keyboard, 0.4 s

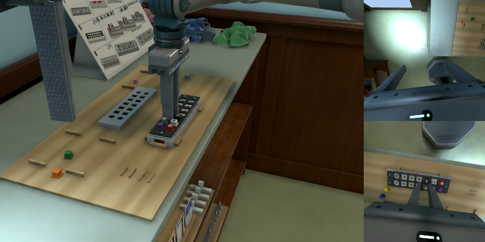R -23 411 757, 0 100 1, -34 1 -94, 24. L -134 176 259, 0 100 0, 19 0 98, 128. Base. Camera 459, 1 50 87, 100 -1 0

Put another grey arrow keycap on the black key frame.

R> r17 w1 z3
